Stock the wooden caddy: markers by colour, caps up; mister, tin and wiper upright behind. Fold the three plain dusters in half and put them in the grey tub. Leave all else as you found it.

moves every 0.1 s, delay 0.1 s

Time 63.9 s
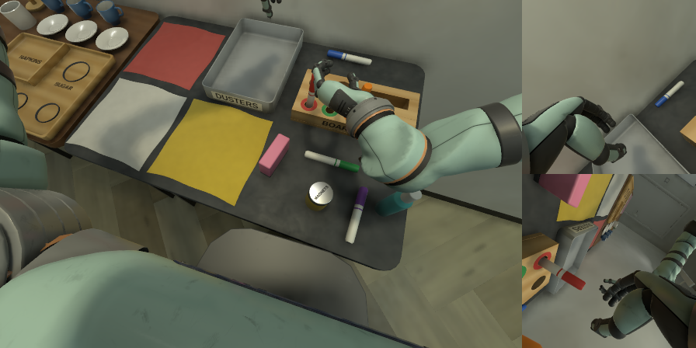C568 R530574327531524592407486535030t512518605i517561605m503561605e598525273 L499571375515598509461514409028t513481604i518440606m503440605e417518317 E517557

R519493494494510511500e514500488
R520492494494510511500e512499487 Lm500501500
R520492494494511511500e513498487
R520492494495511511500e512497487
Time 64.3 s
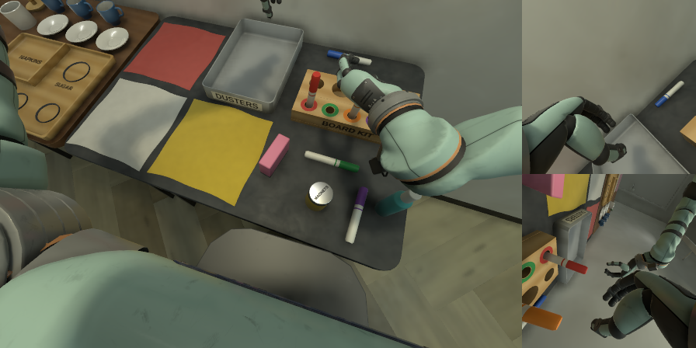C568 R538572325538537585416476549030t512518605i517561605m503561605e605524268 L499571375515598509461514409028t513481604i518440606m503440605e417518317 E517557

R520492494494510510500
R520491495494510510500
R520492495494510511500
R520492494494510511500
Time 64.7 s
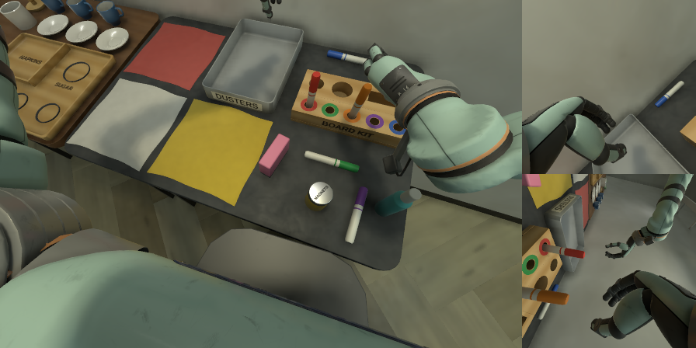C568 R548569323544553572432468565030t512518605i517561605m503561605e610522261 L499571375515598509461514409028t513481604i518440606m503441605e417518317 E517557

R521492494494511510500
R521492495494511510500 L503500500
R520492495494510511500e508492481 L506501501
R520492495495510511500e508489480 L509502501
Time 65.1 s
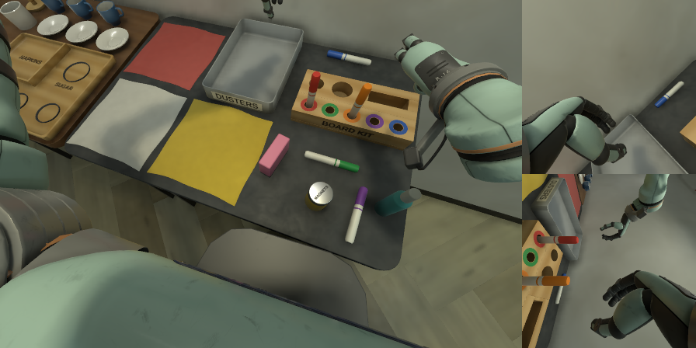C568 R557567320544567560449465578030t512518605i517561605m503561605e615519253 L500571375515598509461514409028t513481604i518440606m503441605e418518317 E517557

R521492494494510511500e506493480 L511502502501500501500
R521492494494510510500e508494479 L513503502
R521492495494510510500 L515505503
R521492495494510511500 L517506504501500500500
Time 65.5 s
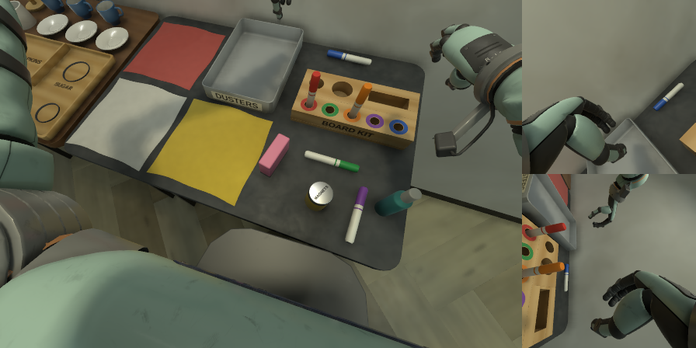C568 R566564318540579547467465588030t512518605i517561605m503561605e618515243 L506573376514599509461514409028t513481604i518440606m503441605e423519319 E517557

R521492495494510511500 L519506504502500500500
R521492495494510510500 L521507504
R520492495494510510500 L521507505501499500500
R521492495494511511500 L521507505502499500500
